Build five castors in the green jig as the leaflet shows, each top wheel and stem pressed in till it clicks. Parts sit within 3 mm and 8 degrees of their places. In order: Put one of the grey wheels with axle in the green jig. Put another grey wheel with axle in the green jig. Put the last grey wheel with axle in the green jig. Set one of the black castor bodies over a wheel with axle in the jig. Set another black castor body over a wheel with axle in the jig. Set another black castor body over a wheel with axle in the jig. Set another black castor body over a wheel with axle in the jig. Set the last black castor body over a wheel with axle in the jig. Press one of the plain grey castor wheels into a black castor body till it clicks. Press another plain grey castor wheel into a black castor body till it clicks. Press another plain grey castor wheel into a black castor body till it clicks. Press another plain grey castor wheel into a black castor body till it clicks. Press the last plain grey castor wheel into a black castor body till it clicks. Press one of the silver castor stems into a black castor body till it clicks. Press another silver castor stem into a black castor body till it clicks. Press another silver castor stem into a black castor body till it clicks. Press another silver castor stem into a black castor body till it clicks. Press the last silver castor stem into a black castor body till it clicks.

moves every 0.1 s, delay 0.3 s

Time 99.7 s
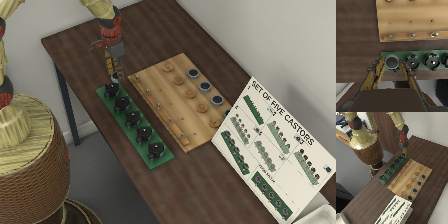C551 R450849581501600501553500415047e413692537

R499502499
R499499499
hold
hold
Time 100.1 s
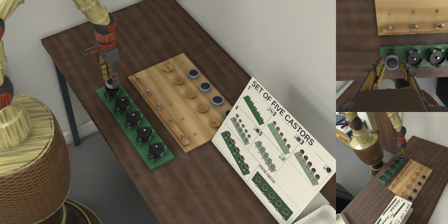C551 R448853580500600500553500415047e414693538

hold
R500501499
R500503499500500501500
R499504499
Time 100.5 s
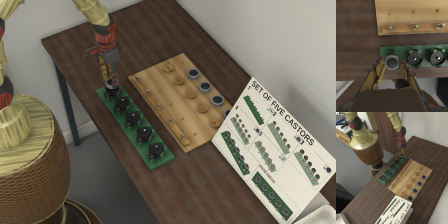C551 R448853580501600500553500415047e414693538

R499503499
R499502499
R499501499
R499501499
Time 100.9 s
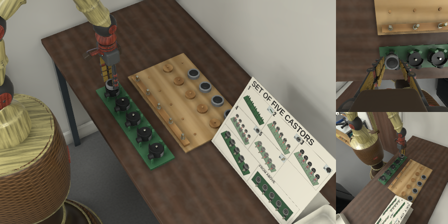C551 R448855580500600500553500415047e415695539

R499503499
R499505499
R500506499
R500506499
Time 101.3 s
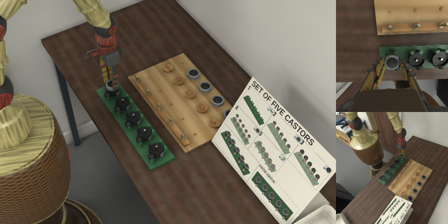C551 R448856580500600500553500415047e416696540

R499508498
R499509498
R499508499
hold
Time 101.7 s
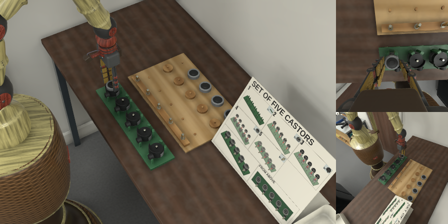C551 R448857580500600500553500415047e416697541

hold
R499505499
R499501499
R499498499
R499496498
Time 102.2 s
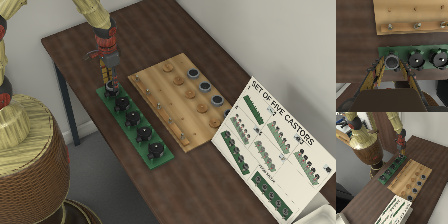C551 R448857580500600500553500415047e416697541

R499495498
hold
hold
hold
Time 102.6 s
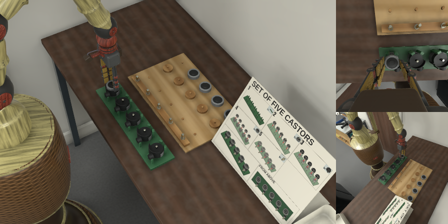C551 R448857580500600500553500415047e416696540

hold
R500501499
R499502499500500500510
R499502499
hold
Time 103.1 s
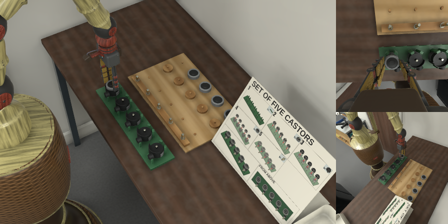C551 R448857580500600500553500415047e416696540

hold
hold
hold
hold
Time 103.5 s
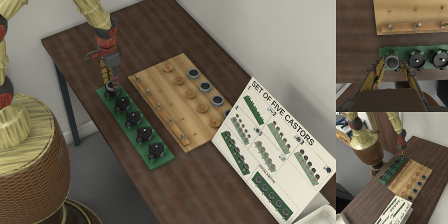C551 R448858580500600500553500415050e416697541

hold
R500493499500500500504
R503488500
R514485504
R526487507
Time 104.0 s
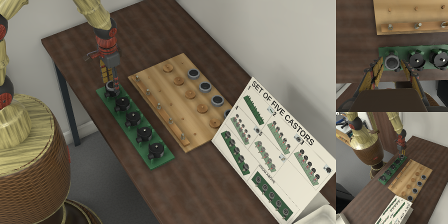C551 R448858580500600500553500415058e416697541

R540492512
R549498514
R553501515500500499500
R554500515
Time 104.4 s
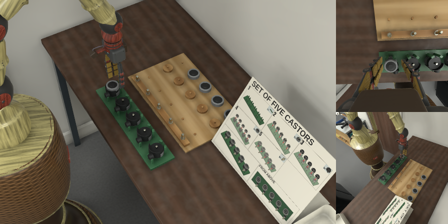C551 R458853583499600500553500415062e419696540

R553499515
R553499515
R553500515
R553500515
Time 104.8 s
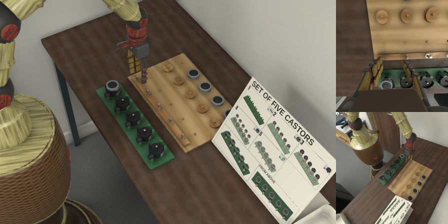C551 R477853589499600500553500415062e428702542

R554500515
R553500515
R552500515
R550500514
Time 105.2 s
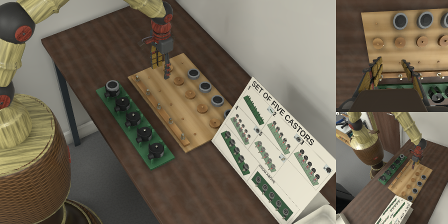C551 R502854596499600500553500415062e442714546

R543501512
R533504509
R519508506
R509511502
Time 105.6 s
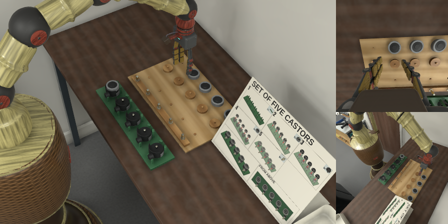C551 R522855602499600499553500415062e452728549

R502511500
R500509499
R499505499
hold
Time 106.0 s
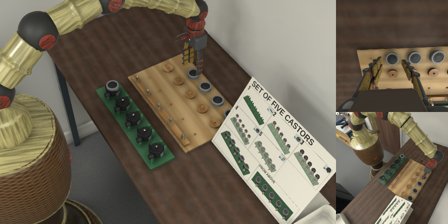C551 R528860604500600500553500415062e456735551

R500498499
hold
hold
R499503498
R499507498501500499500
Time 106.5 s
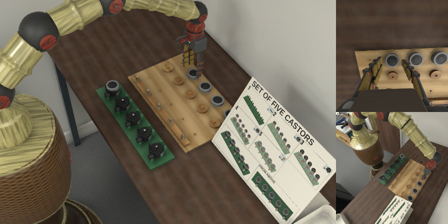C551 R528861604500600500553500415062e456736551

R499509498
R500507499
hold
hold
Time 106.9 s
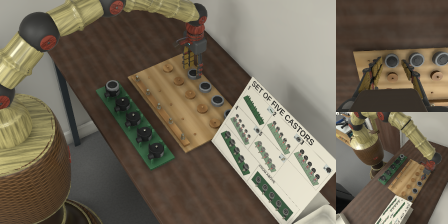C551 R528864604501600501553500415062e456737551

hold
R498498499500500500460
R499498499500500500460
R499498499500500500460
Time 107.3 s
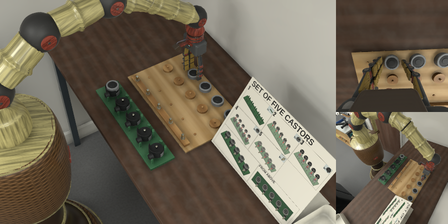C551 R528866604501600501553500415062e457738551

hold
hold
R499498499500500500460
R499498499500500500460
R499498499500500500490
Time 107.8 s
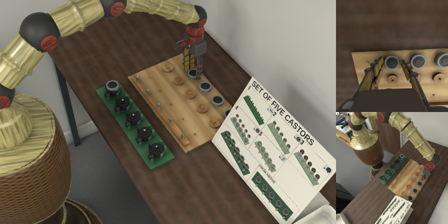C551 R528866604501600500553500415049e456738551

R499498499501500500490
R499498499501500500490
hold
hold
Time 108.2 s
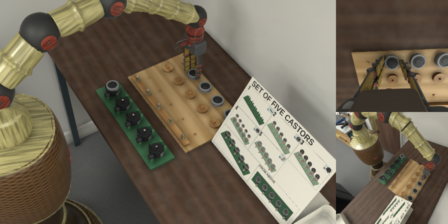C551 R528866604501600500553500415048e457738551

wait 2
R499493498
R498485498
R495472496
R488464492
R472469482
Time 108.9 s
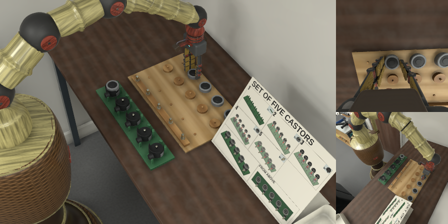C551 R528865604501600501553500415047e456736550

R458481474
R449490469499500501500
R448492468
R448493468
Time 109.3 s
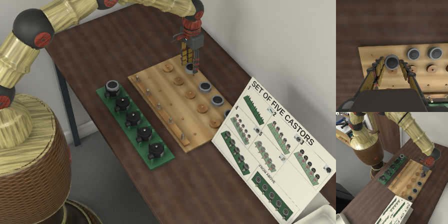C551 R523854601501600502553501415047e452725547

R448494468
R448494468
R448494468
R448493468
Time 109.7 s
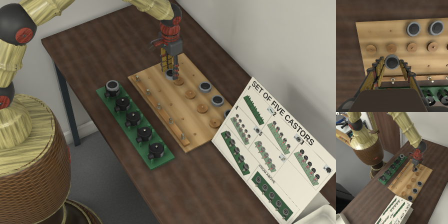C551 R500851587502600501553500415047e438707539

R449493468
R450493468
R452495470
R461499476499500501500
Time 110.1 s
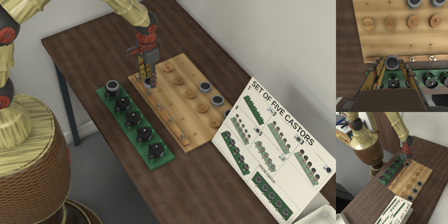C551 R479849574501600501553500415047e427696532

R472504482
R485509490
R493511495
R498508498
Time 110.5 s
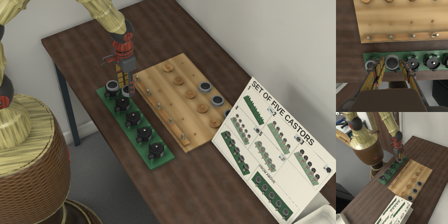C551 R462849563501600501553500415047e419691527

R499502499
R499499499
hold
hold
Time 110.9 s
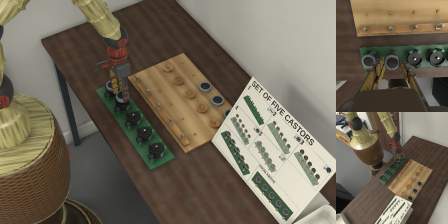C551 R459853562500600500553500415047e420692529

hold
R500501499
R499504498
R499505498
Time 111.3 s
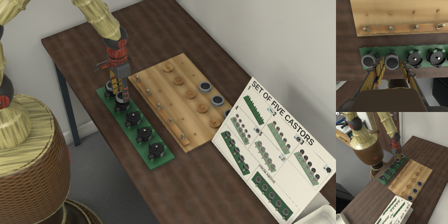C551 R459853562500600500553500415047e420692529

R499503499
R499502499
R498502498
R498502498
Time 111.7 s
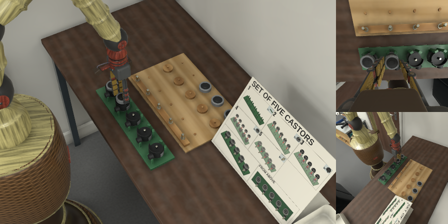C551 R459855562500600500553500415047e421694529

R499503498
R499505499500500501500
R500506499
R500506499
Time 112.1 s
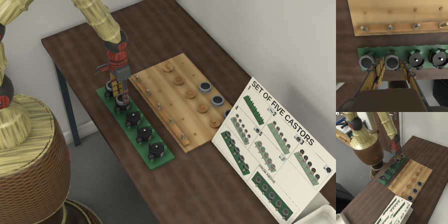C551 R459856561501600500553500415047e421694530

R500508499
R500509499
hold
hold
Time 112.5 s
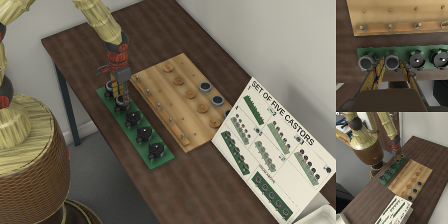C551 R459858562500600500553500415047e423696531

R499505499
R499501499
R499498499
R499496499
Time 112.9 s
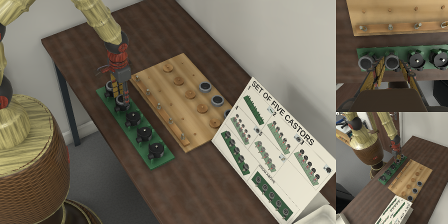C551 R459858562500600500553500415047e423696531

hold
R498496498
hold
hold
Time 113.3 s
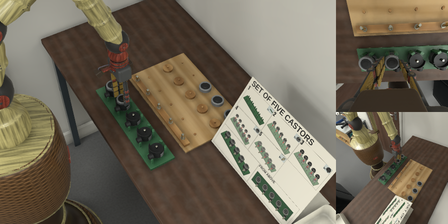C551 R459857562500600500553500415047e422695530

hold
R499500499
R499502499500500500510
hold
hold
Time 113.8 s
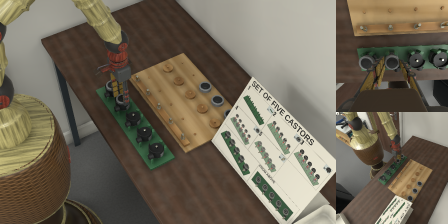C551 R459857562500600500553500415047e422695530

hold
hold
hold
R500499499
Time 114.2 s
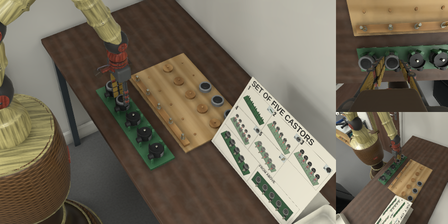C551 R459858562500600500553500415049e422695531

hold
hold
hold
R500493499500500500504
R503488500
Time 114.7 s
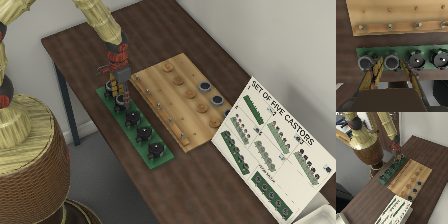C551 R459858562500600500553500415058e423696531

R514485503
R527487507
R541492512
R549498515
R554500516
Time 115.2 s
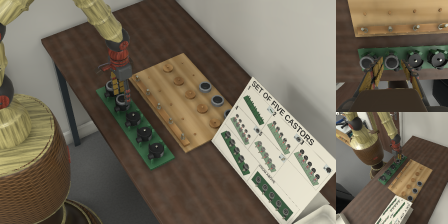C551 R461855562500600500553500415058e422694530

R554500515501500499500
R554499515
R552500515
R553500515
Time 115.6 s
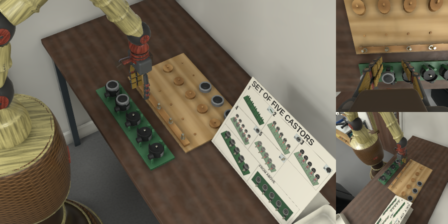C551 R483853569499600500553500415062e434701532

R554501515
R554500515
R553500515
R552500515500500498500
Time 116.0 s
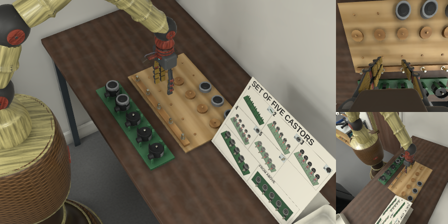C551 R505854576499600500553501415062e445711536

R550500515
R542501512
R532503509
R519508505
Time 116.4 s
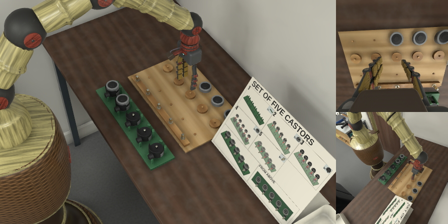C551 R524855582499600500553500415062e453721538

R510511502
R502513500
R500510499
R499505499
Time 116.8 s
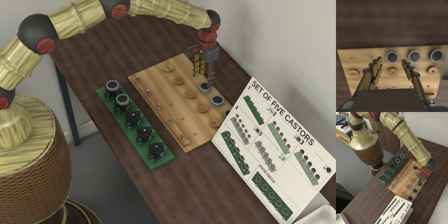C551 R538857586500600500553500415062e461732540

hold
hold
hold
R499502499
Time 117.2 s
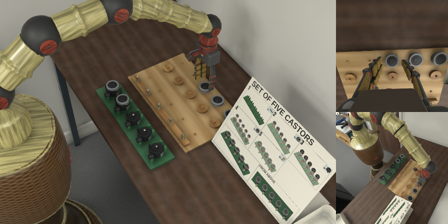C551 R539862586501600500553500415062e462736541

R499507499
R498509499
R499507499
R499503499
